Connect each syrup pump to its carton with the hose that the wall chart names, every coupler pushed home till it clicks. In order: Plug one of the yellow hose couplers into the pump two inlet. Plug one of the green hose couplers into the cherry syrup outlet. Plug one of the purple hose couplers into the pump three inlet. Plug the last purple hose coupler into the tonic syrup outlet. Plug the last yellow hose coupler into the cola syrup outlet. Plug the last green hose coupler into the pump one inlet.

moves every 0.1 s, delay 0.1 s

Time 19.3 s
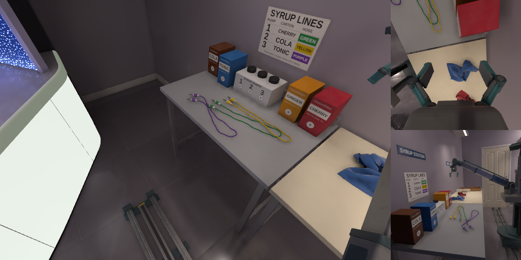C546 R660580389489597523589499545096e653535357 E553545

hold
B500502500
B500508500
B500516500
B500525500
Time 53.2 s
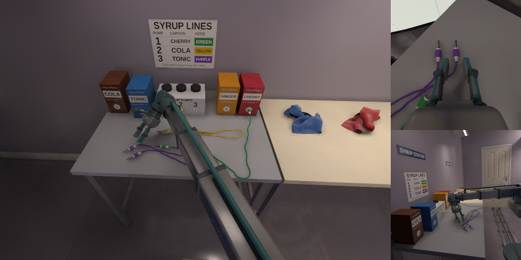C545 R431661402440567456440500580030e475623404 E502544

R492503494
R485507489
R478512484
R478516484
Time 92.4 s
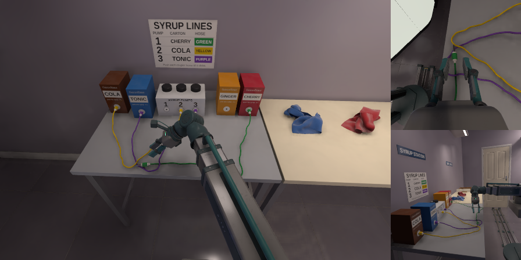C545 R455651372426568494492500600031e506615352 E502544

R474523495500497500500
R474531495500496500500
R479535496500496500500
R485536497500497500500
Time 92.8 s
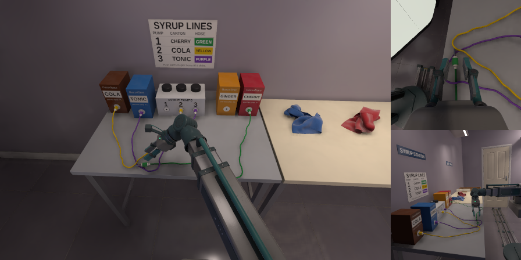C545 R448657371427568492489500599030e500620353 E502544

R492531499
R497525499500499500500
R499517500
R500511500
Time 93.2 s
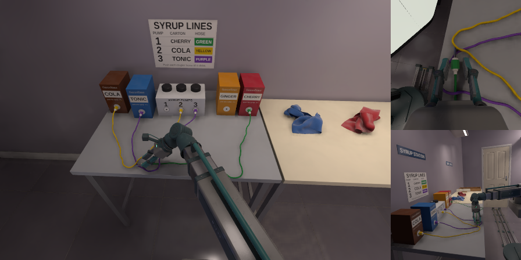C545 R444668371427567490487500599031e496629353 E502544

R500506500
hold
hold
R500501500501500499470
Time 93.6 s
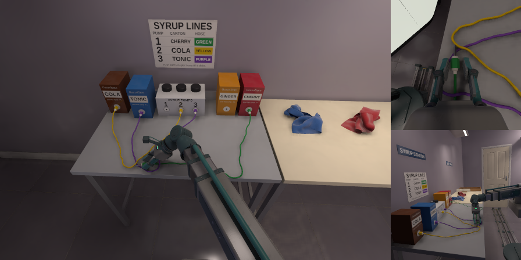C545 R444671371427567490486500599030e496631354 E502544

hold
hold
R500501500500500500500
R500500500
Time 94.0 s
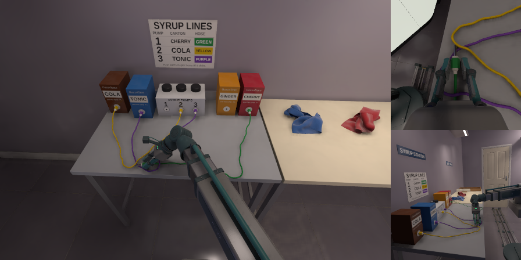C545 R444671370427568490486500599020e496631353 E502544

hold
hold
hold
R500489501503503502500
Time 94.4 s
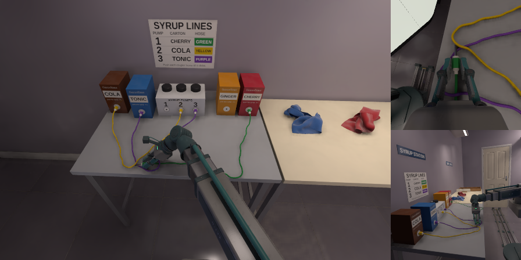C545 R444671370427568490486500599019e496631353 E502544

R500478502505506505500
R500468504508510509500
R501466506510513511500
R501467510511516513500
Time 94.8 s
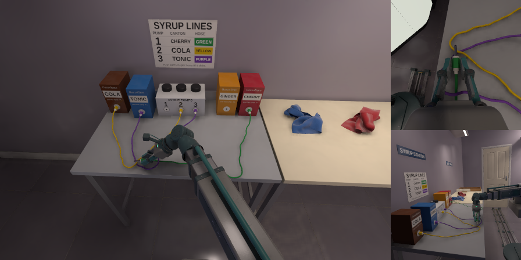C545 R444664371423563499494493600019e498628350 E502544

R502469513511517514500
R503472517511518515500
R504474519510518515500
R505476521509518515500
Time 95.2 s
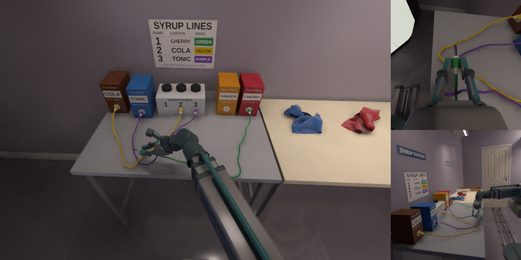C545 R445655375416551520512483598019e503625341 E502544

R506478523509518515500
R506482526508519515500
R506485527508519515500
R506488528507519514500
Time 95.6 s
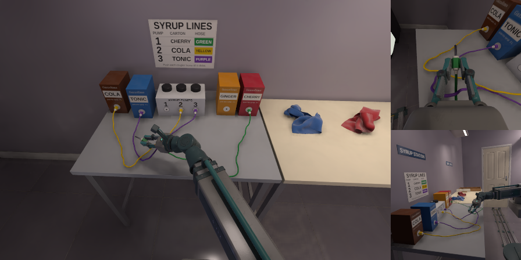C545 R447646384416531545539477589019e505627336 E502544

R507491529506520514500
R508495530505521513500
R508498531504522512500
R509502531502522510500
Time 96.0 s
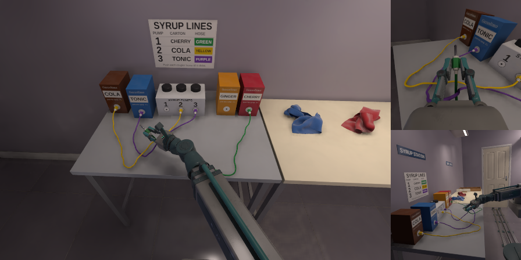C545 R449643394425514565562479576019e503632335 E502544

R508504531499523508500
R508508531496523506500
R508510531493524504500
R507512530492523503500
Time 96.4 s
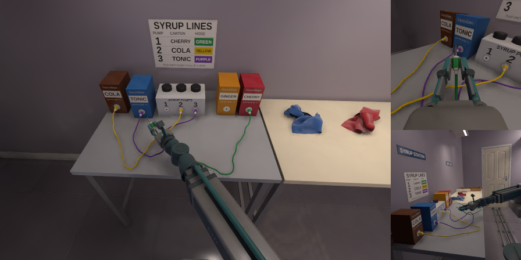C545 R452645404443509582581486557019e497637336 E502544

R507512529491523502500
R507513528489522501500
R507514528486520500500
R506516527483518499500
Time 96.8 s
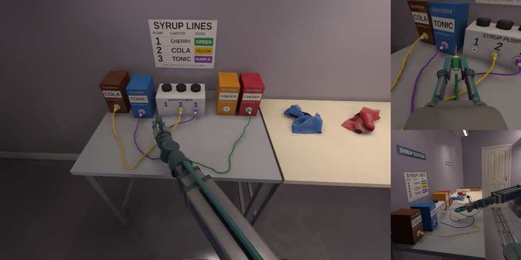C545 R455649414466518593593494535019e488637340 E502544

R505517527481516499500
R505517527480514498500
R504517528479513498500
R504517529478513499500
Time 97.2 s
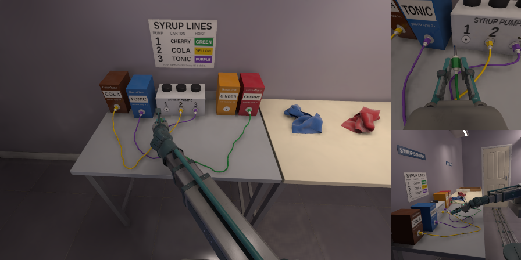C545 R457655424484538591598498518019e480632349 E502544

R504515530478512499500
R503513530480511499500
R502509528482509499500
R501506524487507500500
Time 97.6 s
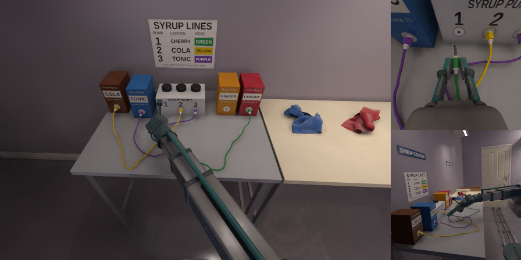C545 R458659432495557582600500506019e474626364 E502544

R501503519491505500500
R501501512495503500500
R501500507
hold
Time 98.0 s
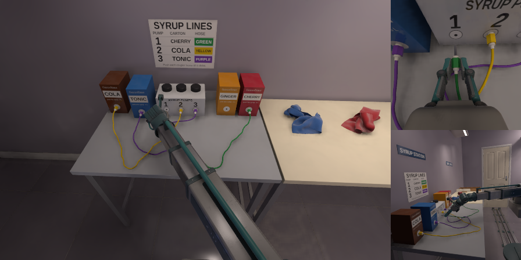C545 R459661440501568574600500499019e471623376 E502544

hold
hold
R500499506500501500500
R500499513500502500500
R501499517
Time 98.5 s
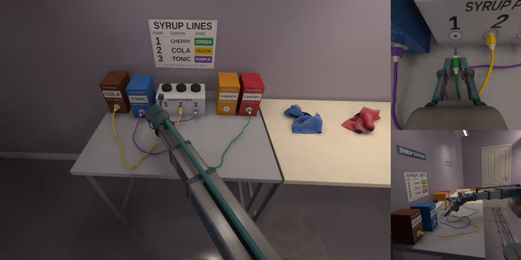C545 R459661440501568573600500499019e471623377 E502544

R501500518
R501500516
R500500515
R500500514
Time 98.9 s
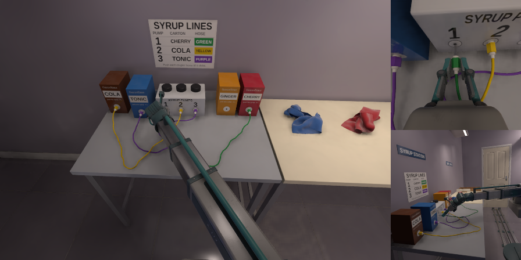C545 R459661446502568573600500497019e470622382 E502544

R501499515
R501500515501500500500
R501500516
R501500515
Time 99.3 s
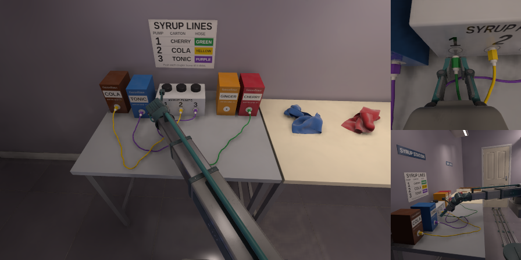C545 R459661451502568573600500497019e470622387 E502544

R500501516
R500501515
R500501511
hold
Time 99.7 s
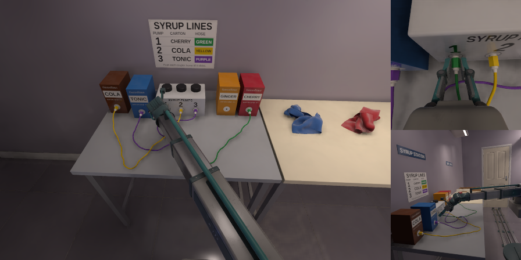C544 R459661454502568573600500497019e470623390 E502544

hold
R500500503
R500500498
R500499497
hold
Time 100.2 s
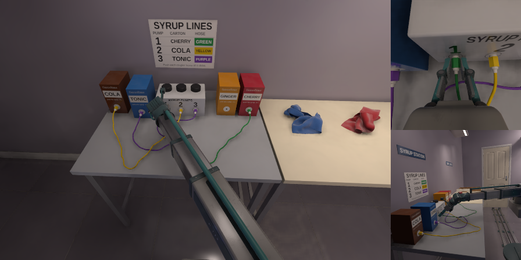C545 R459661453502568573600500498019e470622390 E502544

hold
R501499499500501500517
hold
R501498499
R501496498
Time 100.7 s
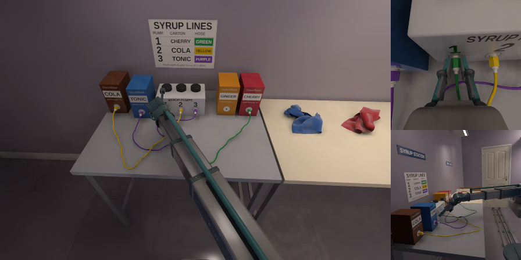C545 R459661454502568574600500497020e470623389 E502544

R500491493
R499482486500500500534
R499468474
R499456465
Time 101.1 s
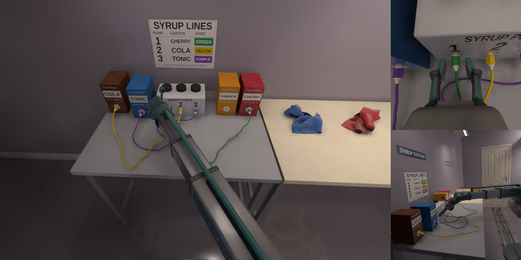C545 R459658452502568574600500497042e470620387 E502544

R499452460
R500455461
R499463466
R499469472
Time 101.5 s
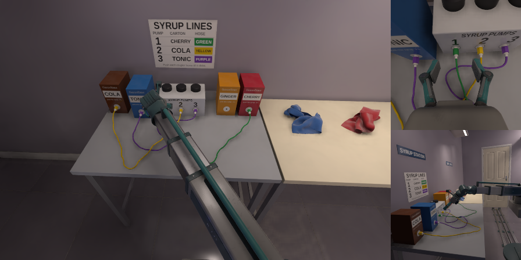C545 R459643439502568574600500497070e470608376 E502544

R500477480
R500484486
R500491492
hold
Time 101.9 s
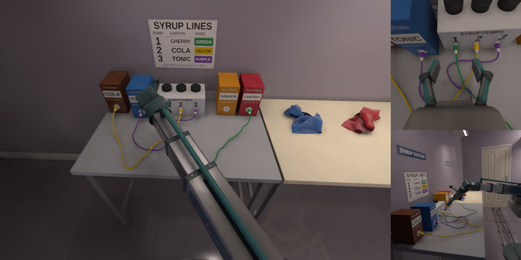C545 R459634431502568574600500497070e470600368 E502544

hold
hold
hold
hold
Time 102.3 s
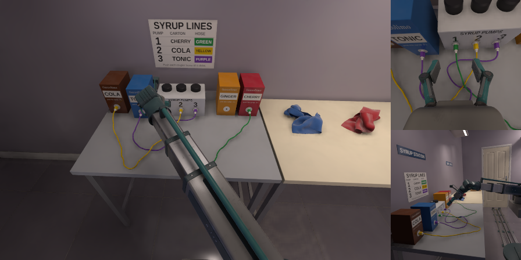C545 R459633430502568574600500497070e470599367 E502544

hold
hold
hold
hold
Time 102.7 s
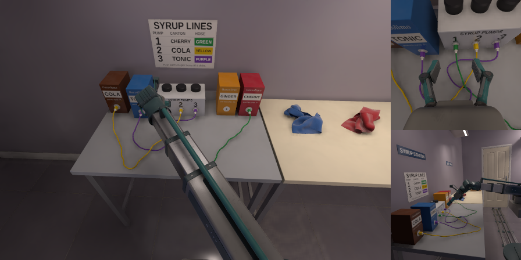C545 R459633430502568574600500497070e470599367 E502544

done
